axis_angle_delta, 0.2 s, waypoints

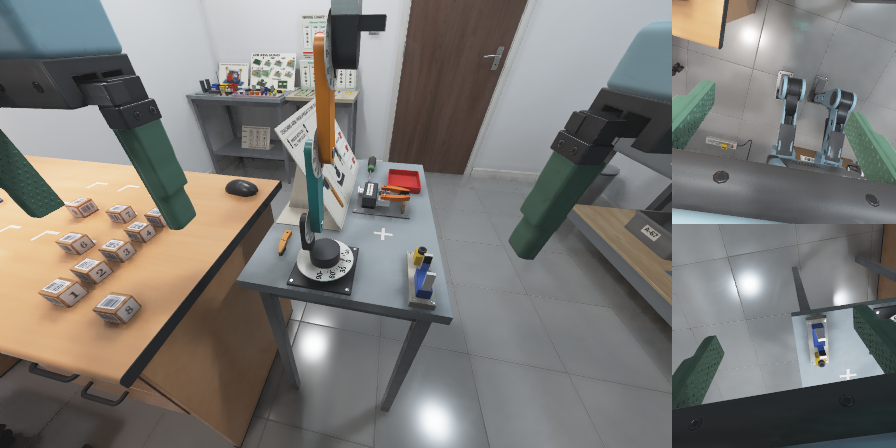R 397 -171 305, 0 0 -100, 0 100 0, 110. L 379 206 320, 0 0 -100, 0 -100 0, 110. Base. Camera 252 11 420, 78 10 -62, 13 -99 0

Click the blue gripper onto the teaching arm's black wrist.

right position: 0.0 0.0 0.0
left position: 0.0 0.0 0.0; rotation: 0.44 0.89 -0.10 0.1
base: 2.0 -2.9 4.2
